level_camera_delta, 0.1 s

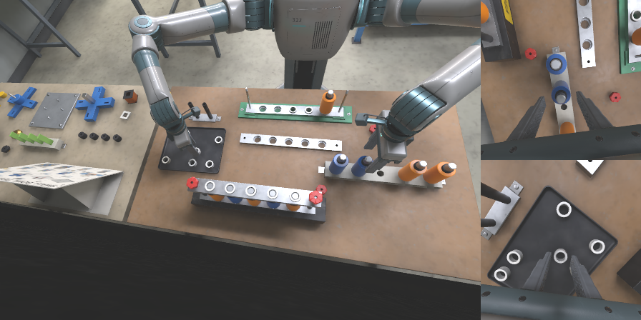R -323 798 405, 0 100 0, 35 0 -94, 43. L 293 698 276, 0 100 0, 16 0 99, 68. Base. Camera 844, -15 91 39, 99 16 0

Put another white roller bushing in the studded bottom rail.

R500500500 L500536500500500500500 B500500500
